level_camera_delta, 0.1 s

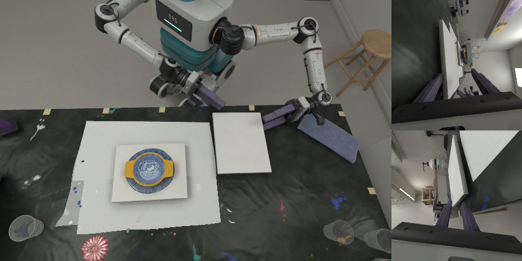R 158 762 473, 83 26 -49, -15 96 25, 30. L 325 750 386, -91 16 -38, -15 -99 -6, 91. Camera 809, 7 90 42, 100 -7 0

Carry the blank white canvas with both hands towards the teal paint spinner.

R500500500 L499500500500500500460
